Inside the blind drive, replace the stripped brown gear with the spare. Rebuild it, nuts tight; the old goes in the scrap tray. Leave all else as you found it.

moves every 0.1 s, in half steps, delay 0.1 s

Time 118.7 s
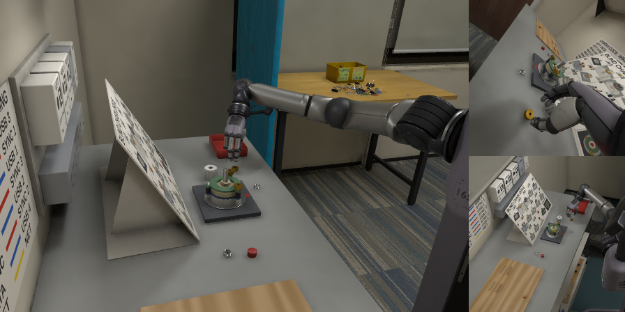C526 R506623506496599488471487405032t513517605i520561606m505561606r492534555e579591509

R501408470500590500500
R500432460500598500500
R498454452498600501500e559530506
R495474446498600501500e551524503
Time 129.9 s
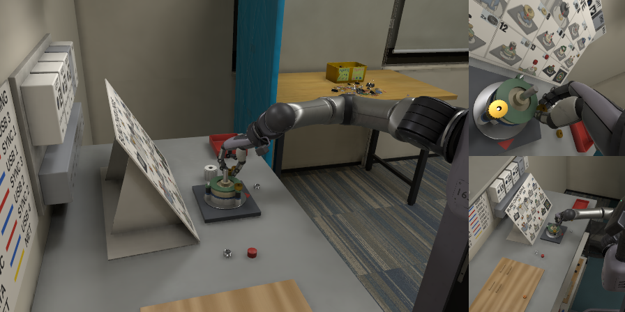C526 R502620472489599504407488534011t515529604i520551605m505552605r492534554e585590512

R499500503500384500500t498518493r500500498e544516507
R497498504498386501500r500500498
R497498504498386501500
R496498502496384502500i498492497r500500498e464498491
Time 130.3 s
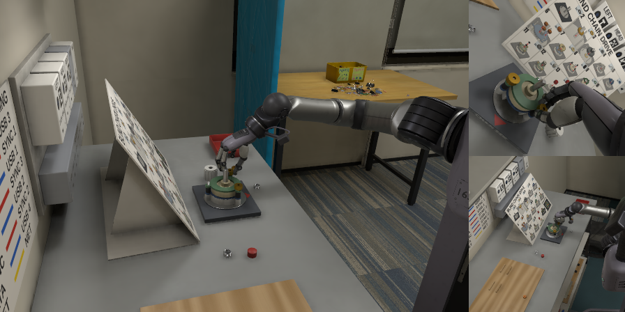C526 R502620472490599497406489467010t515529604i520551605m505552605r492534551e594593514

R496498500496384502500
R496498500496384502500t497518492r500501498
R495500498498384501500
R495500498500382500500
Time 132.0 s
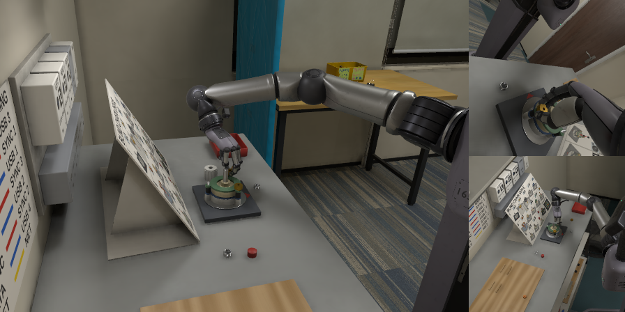C526 R501620473508599490563487424011t513528604i520551605m505552605r492536547e553568491

R501488497500560500500t500498500i500503500m500503500
R503486496499590498500t499497500i500504500m500504500
R505484497499610498500t499494500i500505500m500505500r500499502
R505488497499622498500i500506500r500499504e613618573
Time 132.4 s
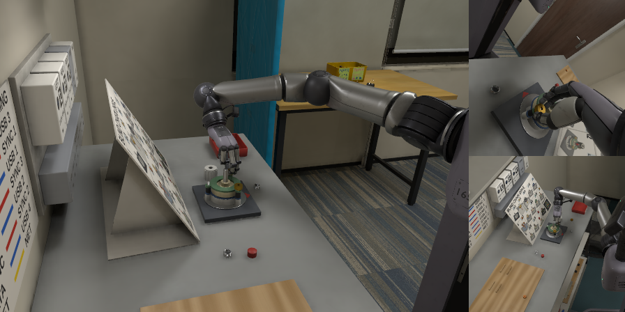C526 R501619473505599489539488409017t514525605i520555605m505556606r492536547e560572499

R504492496498626501500i500503501r500498505e618612555
R503494496499628503500r500499505e612588540
R503496496500628500500i500499500r500499504
R504496498500628500500r500500503
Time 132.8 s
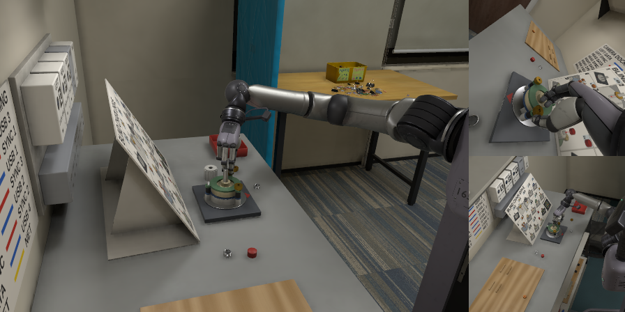C526 R501618473496599489468488406026t513520605i520559606m505559606r492534552e580590510

R504498498498628501500e570522514
R502498495499626503500
R501498493499626503500
R501498493499626503500
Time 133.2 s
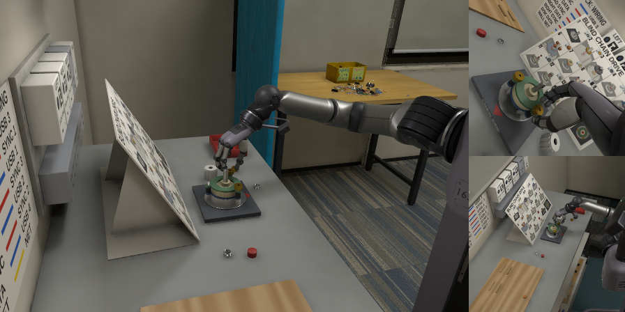C526 R502618473490599495412489454026t513520605i520558605m505559606r492534555e593595513

R499498494499628503500
R498502496499628503500
R496506497501628502500
R496510497503616501500
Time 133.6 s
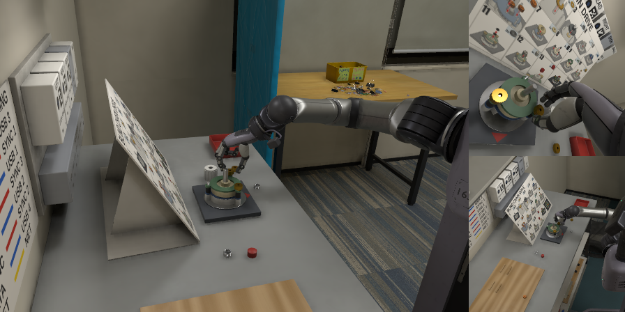C526 R502618472489599503404488527026t513520605i520558605m505559606r492534555e587591513

R497510499503600501500
R500506500503566501500
hold
hold
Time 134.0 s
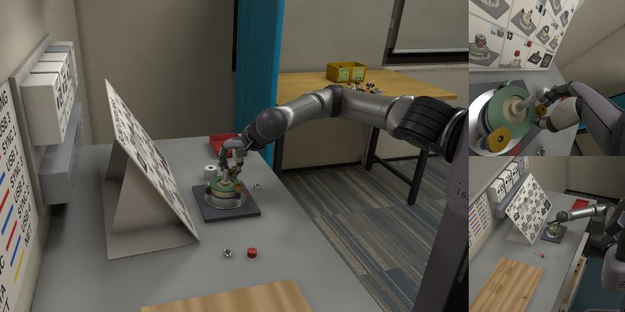C526 R501620472491599509437487577026t512520605i520558605m505559606r492534555e571581507

hold
hold
Rt500505500i500495500m500494500
R499500498502498499500
R499500498502496499500t500505500i500495500m500494500
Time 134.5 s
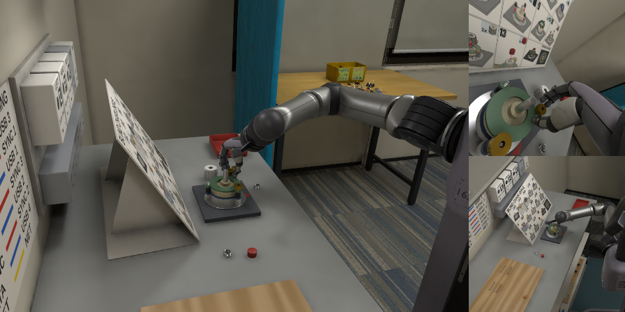C526 R502620472492599510440487579025t513521605i520557605m505558606r492534555e570580506

Rt500504500i500495500m500494500
R502500499500496500500t500504500i500495500m500494500
R502500499500494500500t500500499i500495500m500499499
R502500499500478500500t500504499i499498499m500496498
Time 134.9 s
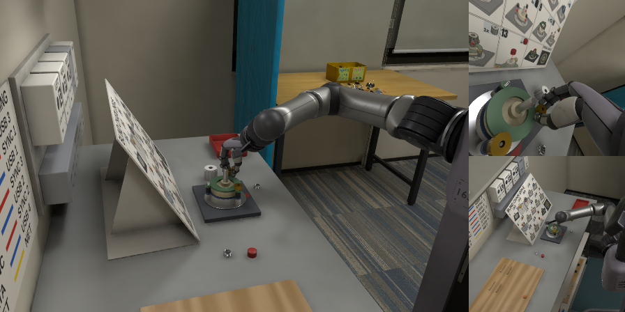C526 R501620472492599511439487578014t513525605i520551606m505552606r492534555e570580506

R502500499500458500500t501512496i499495498m500493496r500500499
R502500499500428500500t501520494i498492497m499489496r500500497
R503500501500404500500t501522492i498490496m499488495
R503498501500390500500t500518494i498491497m499490496e601566527
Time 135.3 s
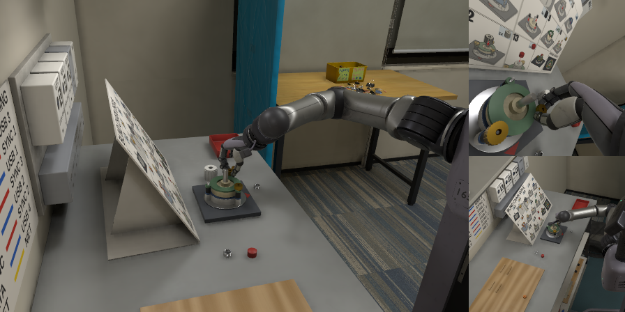C526 R501620472491599508423488563012t514527604i520550605m505551605r492534554e576585509

R504500503500386500500t500520492i498490496m500489494r500500498
R501500502498384501500r500500498
R502500504498384501500m500489495r500500498
R499498503499384503500r500500498
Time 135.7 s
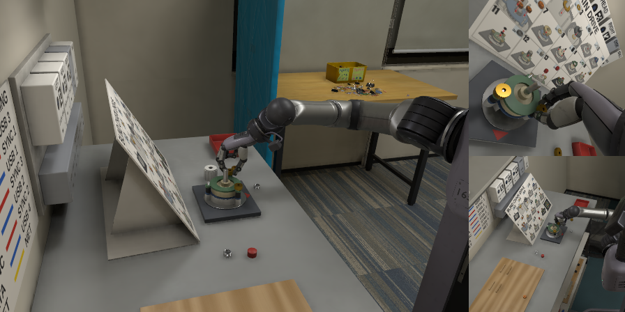C526 R502620472489599501401489502011t514528604i519550605m505551605r492534551e591594513

R499498503499386503500e492502497
R498498501499386503500t500519493m499488495r500501498
R496498502498384501500
R496498500498382501500
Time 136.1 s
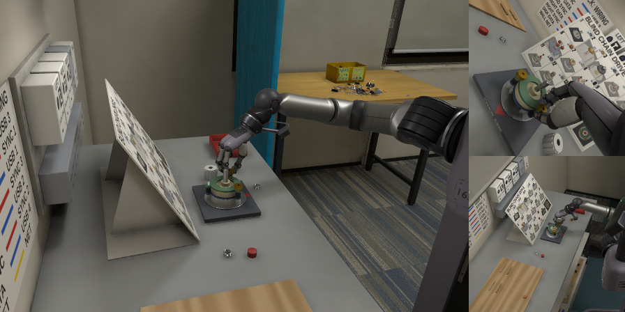C526 R502620473490599493422488439011t514528604i519551605m506551606r492534549e592594513

R496500500497382499500t499519493r500501499
R497500499497382499500
R497500499497384499500
R497498499500384500500
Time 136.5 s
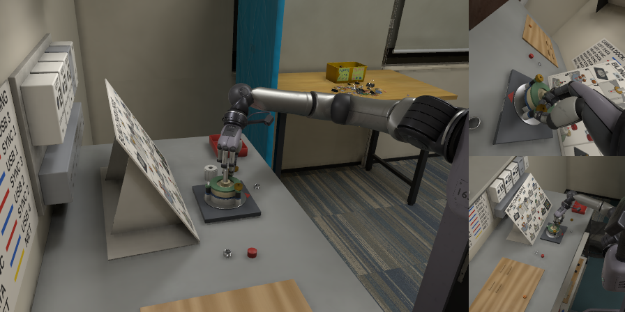C526 R502620473498599488479488403011t514527604i519550605m505551605r492536548e577587510

R496498500500386500500
R496498497500400500500
R496498497500418500500
R498498496500448500500
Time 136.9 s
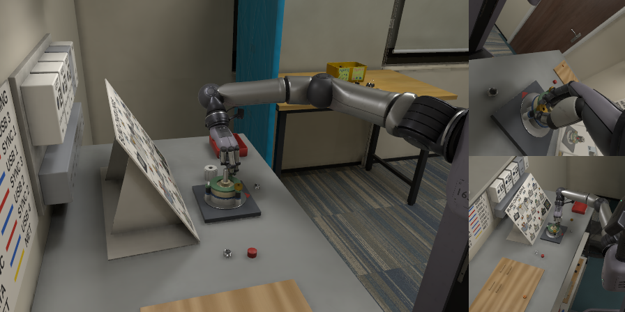C526 R502620473506599488544487411011t513527604i519550605m505551606r492536548e559571498

hold
hold
hold
hold
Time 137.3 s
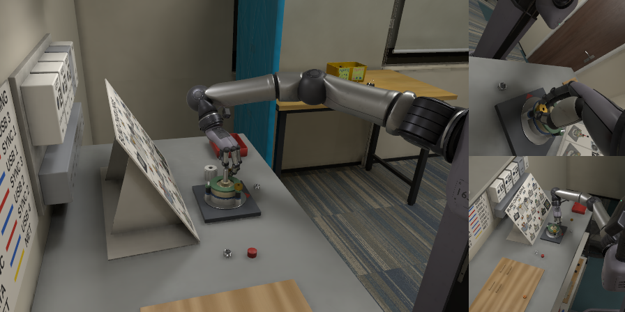C526 R501620473508599489562487423011t513527604i519550605m505551606r492536548e553568491

Rt499510497i500495499m500494498
R498498496500506500500t500501500i500499500m500499500
R501494497500530500500t500499500i500501500m500501500
R502490499500560500500t500497500i499503500m500503500
R504486498500590500500t499497499i499504499m500504499
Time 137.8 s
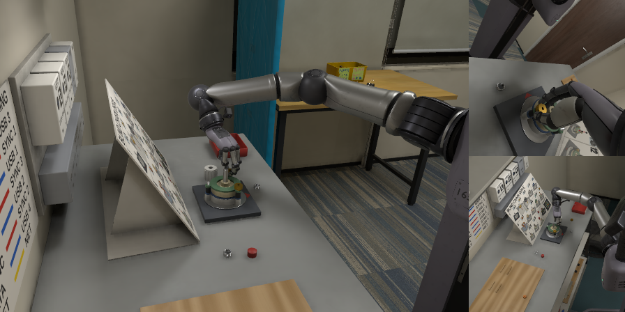C526 R501620473507599489555487418015t514526605i520552606m505553606r492536548e554568492

R505484497500610500500t499494500i500506500m500507499r500499502
R504488496500622500500t499495500i500506500m500505499r500499504
R503492496500626500500i500503500m500503500r500499505
R501494497498628501500t500499500i500501500r500499505
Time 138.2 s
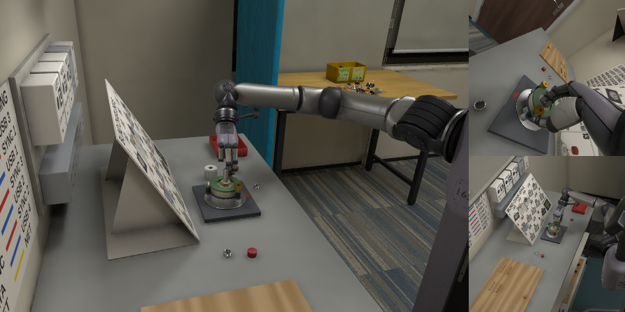C526 R502618473499599488495488401025t513520604i520559605m506558605r492535550e570583506

R503496496498628501500r500499504
R504496498498628501500
R505496497498628501500e571518516
R504498494498626501500
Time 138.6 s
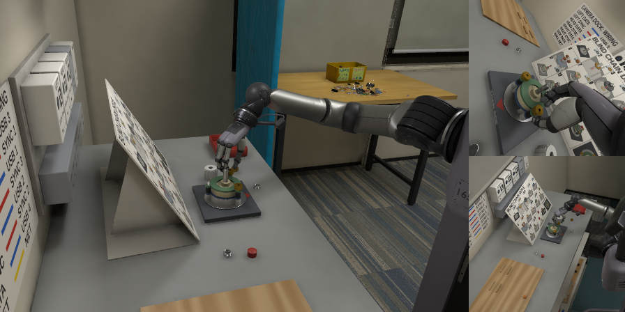C526 R502617473491599492427488432027t513520604i520559605m505559605r492534555e588595512

R501498493499626503500
R499498494501626502500e479486499
R497498495501628502500
R497500495499628503500
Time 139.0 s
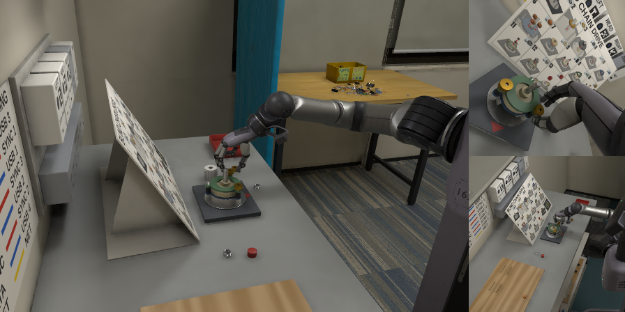C526 R502618472488599501401488500027t513520604i520559605m505559605r492534555e593595513

R498506496501628502500
R499510498501616502500
R497510499503600501500
R498506501503566501500
